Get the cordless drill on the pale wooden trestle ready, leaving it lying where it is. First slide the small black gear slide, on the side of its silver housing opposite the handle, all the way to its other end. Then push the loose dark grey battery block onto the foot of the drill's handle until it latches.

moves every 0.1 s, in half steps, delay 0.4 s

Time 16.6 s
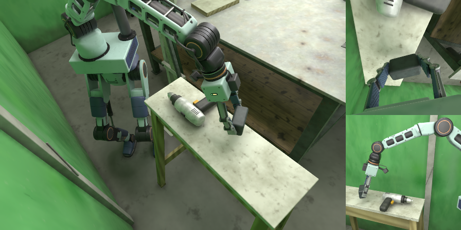C552 R533643356533594488529502596081e439552411

R494500571502452503500
R494500571501452502500
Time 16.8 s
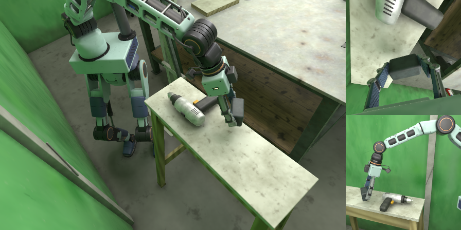C552 R532643364534594494511502599081e437549412

R494500571501454502500
R492504568502454503500
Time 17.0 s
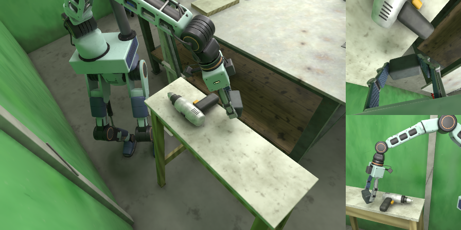C552 R532643372534594500493502600081e435548412

R490512564501456504500
R485524546501464502500
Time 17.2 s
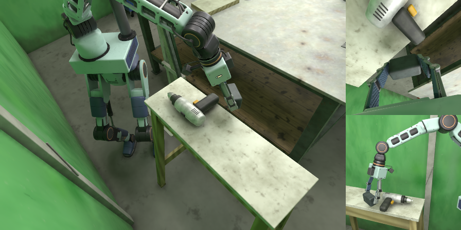C552 R531643380532595507474502597081e434548412

R481534529502474499500
R481538508502486499500
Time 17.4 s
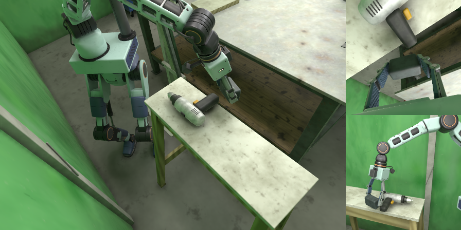C552 R530643388530595512458501591081e434548411

R483532497
R491516494
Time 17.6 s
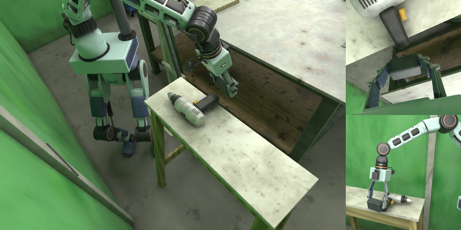C552 R529645394526595517444501583081e434548411

R496504498
hold
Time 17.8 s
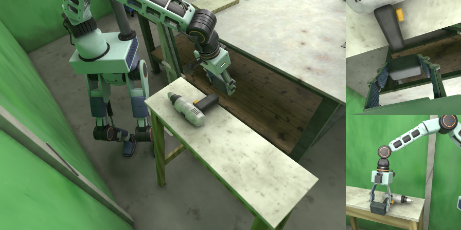C552 R527650396524595519437500578081e433549409

hold
R493502493
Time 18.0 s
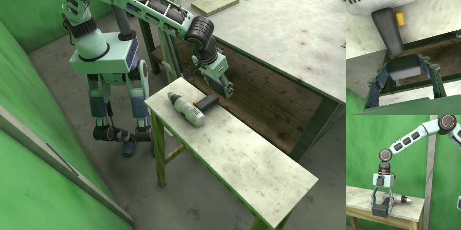C552 R526653396524595520436500577081e433550408

R487508487
R485510484501502502500
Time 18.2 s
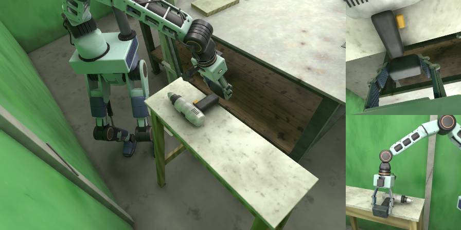C552 R526653396524595520436500577081e433550408

R487510487
R492510491
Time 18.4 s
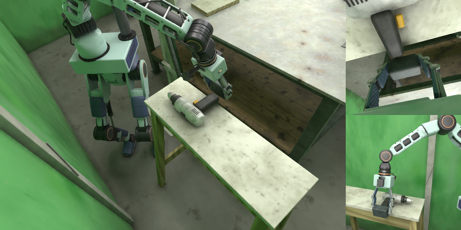C552 R525653396524595519437500577081e433550408

R495510496
R497508499
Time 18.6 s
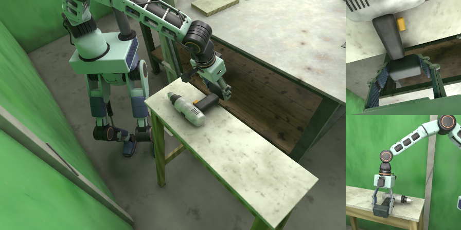C552 R524654394524595519437500577081e432551407

R497508499
R497508499
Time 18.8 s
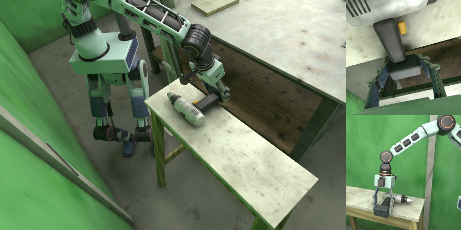C552 R523656393524595520437499578081e432551407

R498512501
R498516501
